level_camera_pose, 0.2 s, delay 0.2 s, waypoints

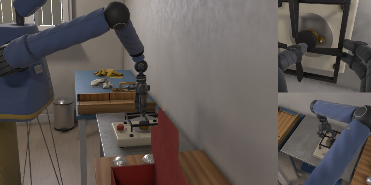R 33 631 1698, 5 98 -18, -22 18 96, 68, tips 0 -46 176, 15 45 178, -15 45 178. Camera 768, 1 29 96, 100 -3 0
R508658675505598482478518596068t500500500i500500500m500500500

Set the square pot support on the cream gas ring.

R508659675504598482478519596053t500542487i500467492m500467492
